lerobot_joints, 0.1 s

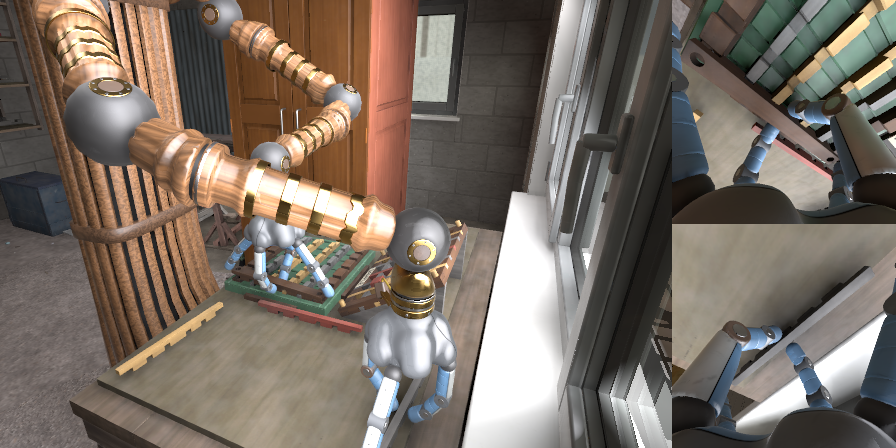R joints 44 65 -95 56 71 -72 27, 787 -423 38, 0 0 -100, 98 -18 0, 16, tips 0 -18 179, 146 0 158, 0 18 179, -146 0 158. L joints 5 60 -103 97 58 -81 2, 447 -178 57, 0 -1 -100, 10 99 -1, 24, tips 0 21 178, 139 0 163, 0 -22 178, -133 0 168. Torso joints 458. Base. Camera 845 -893 531, -31 87 -38, 94 33 -1
{"right_j1.pos": 44.2, "right_j2.pos": 64.9, "right_j3.pos": -95.1, "right_j4.pos": 56.4, "right_j5.pos": 70.8, "right_j6.pos": -72.5, "right_j7.pos": 26.9, "right_grip.pos": 8, "right_thumb_x.pos": 0.0, "right_thumb_y.pos": -17.8, "right_thumb_z.pos": 178.7, "right_index_x.pos": 145.6, "right_index_y.pos": -0.2, "right_index_z.pos": 157.8, "right_middle_x.pos": 0.1, "right_middle_y.pos": 17.6, "right_middle_z.pos": 179.0, "right_ring_x.pos": -145.9, "right_ring_y.pos": -0.4, "right_ring_z.pos": 157.6, "left_j1.pos": 5.1, "left_j2.pos": 59.5, "left_j3.pos": -103.4, "left_j4.pos": 96.9, "left_j5.pos": 57.6, "left_j6.pos": -81.2, "left_j7.pos": 1.9, "left_grip.pos": 12, "left_thumb_x.pos": 0.0, "left_thumb_y.pos": 20.9, "left_thumb_z.pos": 177.6, "left_index_x.pos": 138.9, "left_index_y.pos": 0.1, "left_index_z.pos": 163.2, "left_middle_x.pos": 0.0, "left_middle_y.pos": -22.4, "left_middle_z.pos": 177.6, "left_ring_x.pos": -133.2, "left_ring_y.pos": 0.1, "left_ring_z.pos": 167.9, "t1.pos": 458.2, "forward.pos": 0.0, "left.pos": 0.0, "turn_left.pos": 0.0}

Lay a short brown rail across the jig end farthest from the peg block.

{"right_j1.pos": 44.2, "right_j2.pos": 64.9, "right_j3.pos": -95.1, "right_j4.pos": 56.4, "right_j5.pos": 70.8, "right_j6.pos": -72.5, "right_j7.pos": 26.9, "right_grip.pos": 8, "right_thumb_x.pos": 0.0, "right_thumb_y.pos": -17.0, "right_thumb_z.pos": 178.9, "right_index_x.pos": 144.8, "right_index_y.pos": -0.2, "right_index_z.pos": 158.6, "right_middle_x.pos": 0.1, "right_middle_y.pos": 17.3, "right_middle_z.pos": 179.1, "right_ring_x.pos": -146.1, "right_ring_y.pos": -0.4, "right_ring_z.pos": 158.0, "left_j1.pos": 5.1, "left_j2.pos": 59.7, "left_j3.pos": -103.2, "left_j4.pos": 97.3, "left_j5.pos": 57.8, "left_j6.pos": -81.5, "left_j7.pos": 2.0, "left_grip.pos": 12, "left_thumb_x.pos": 0.0, "left_thumb_y.pos": 20.8, "left_thumb_z.pos": 177.9, "left_index_x.pos": 139.8, "left_index_y.pos": 0.1, "left_index_z.pos": 162.7, "left_middle_x.pos": 0.0, "left_middle_y.pos": -22.0, "left_middle_z.pos": 177.4, "left_ring_x.pos": -133.7, "left_ring_y.pos": 0.1, "left_ring_z.pos": 168.4, "t1.pos": 458.3, "forward.pos": 0.0, "left.pos": 0.0, "turn_left.pos": 0.0}
